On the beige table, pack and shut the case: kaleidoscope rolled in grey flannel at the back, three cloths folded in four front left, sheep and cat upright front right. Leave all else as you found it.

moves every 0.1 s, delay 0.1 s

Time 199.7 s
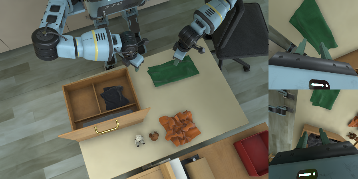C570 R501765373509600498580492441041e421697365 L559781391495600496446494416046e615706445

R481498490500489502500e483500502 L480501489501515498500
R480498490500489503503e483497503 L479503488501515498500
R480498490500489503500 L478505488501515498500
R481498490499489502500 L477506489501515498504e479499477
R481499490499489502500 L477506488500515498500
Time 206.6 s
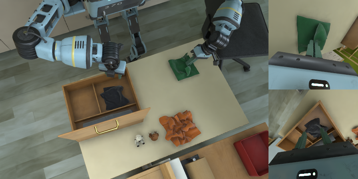C570 R481764362500600500598500482047e405699368 L578796394446582480423443472003e628726475

hold
hold
L502500501501500498511
L505500502502500496525
L508501503502500493500
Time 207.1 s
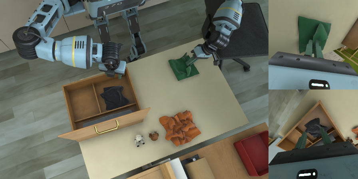C570 R481764362500600500598500482047e405699368 L579796394449584481421446471023e628726475

L511502503503500490513
L513502504504500488500
L514502505505500487500
L515500505505500487500
L514498505505500487500e499489493
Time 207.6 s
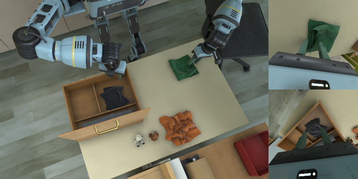C570 R481764362500600500598500482047e405699368 L586797396468594488412466468036e627723473

L512495503504500487500
L510490501504500487500
L506484500504500488500
L502480498504500489500
L500476495504500489500
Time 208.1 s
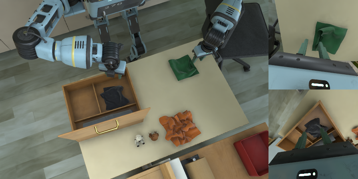C570 R481764362500600500598500482047e405699368 L591790397491600496407490466036e626716468

L499476494504500490500
L499485496502500494500
hold
hold
hold
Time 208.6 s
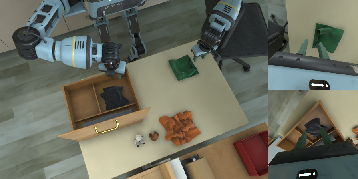C570 R481764362500600500598500482047e405699368 L590783396501600500406500465036e625713463

R508501503500497499500 L505496493499503500500
R518502506500495499500e516497496 L510492486497505500503e499495497
R529503508500493499500e527496494 L515489479495507500500e499494497
R536504511500491499503e534499493 L517488475494508499500e499496496
R539505512500491499500e537501494 L515491475494508499500e498497495
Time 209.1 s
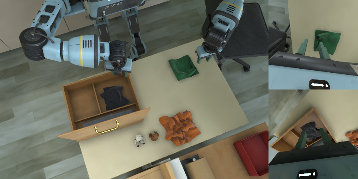C570 R492765365501600500600499493049e416698366 L596779387501600493403499475039e624711462

R539505512500492499500e539501496 L513494476495507499500
R539505512500492499500 L511495477495506499500
R539506513500492499500 L509496479495506500503
R539506513500492498500 L509497480495506500500
R538507512500492498500e537504503 L508498480496506499500
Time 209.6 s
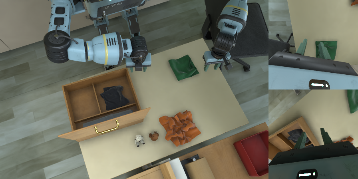C570 R514768372503600500600497509050e437701365 L602776375500599484401498487042e623711458

R538508511500493499500 L506499480496506499500
R538509512500493499500 L506499480496506499500
R538511512500493499500 L504501480496506499500
R537512512500493498500 L502501479496505500503
R537515512500493498500e535511511 L500502478496505500500
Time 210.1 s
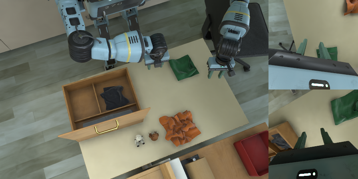C570 R535774379505600501597495522050e457706369 L605776364499597477400499498044e620713452

R536517511500493499500e534512513 L498502478496505499500
R535518511499493499500e532515514 L497502481496504499500
R534520511500494498500e531517515 L498501484497504500500
R532524510500495499500e529518517 L497502487498504500500
R531527509500496499500 L497501489498503500500
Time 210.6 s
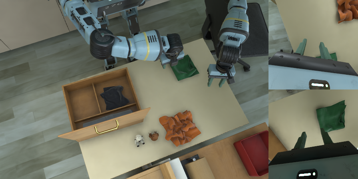C570 R554785385506600502594494534050e476714377 L604777354498596471400500507045e617715446

R524531507 L497501492
R515532504499498499500 L498500494499501500500
R507528501e505525506 L498500496
R502523500
R500515500
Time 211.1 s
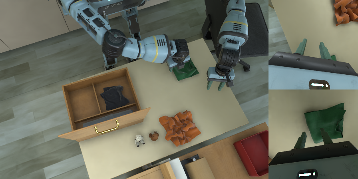C570 R561800387507600502593493537050e483727383 L603777351497595470400500509045e615716444

R500509500500500500500
R500506500
R500505500
hold
hold
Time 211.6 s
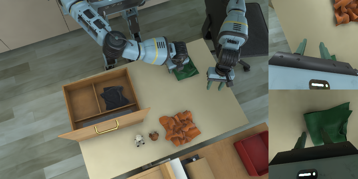C570 R561804387507600502593493537050e483730384 L603777351497595470400500509045e615715444

hold
R500501499
R500502499
Re498508500
Re496515500
Re497518501
Re496518501
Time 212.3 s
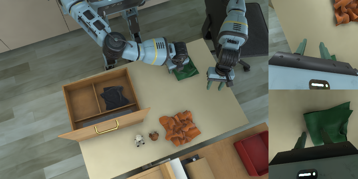C570 R561804387506600502593494537050e482735384 L603777351497595470400500509045e615715444

R500501501500500500494e497516502
R502501501
R503501501500500499489
R504501502
R504501502501500499494
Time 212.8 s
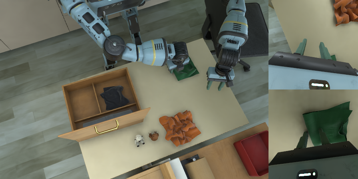C570 R562804387506600501593494537038e482738385 L603777351497595470400500509045e615715444

R505501503
R504500502500500500497
Re501506503
Re499511503
R500501500500500500496e498512503
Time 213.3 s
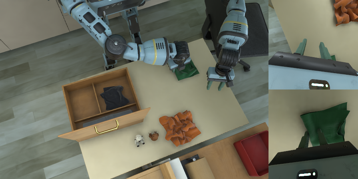C570 R563804388506600502593493537030e483741387 L603777351497595470400500509045e615715444

R501500500e500506503
R502500501500500500493
R502500501
hold
hold
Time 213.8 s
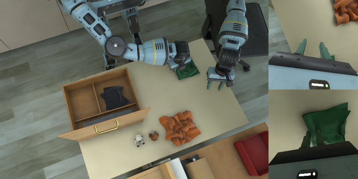C570 R564804389506600502593493537019e484742388 L603777351497595470400500509045e615715444

R500501500500500500491
R500501500500500500491
R500501500500500500494
R500501500500500500494
R500502500500500500495
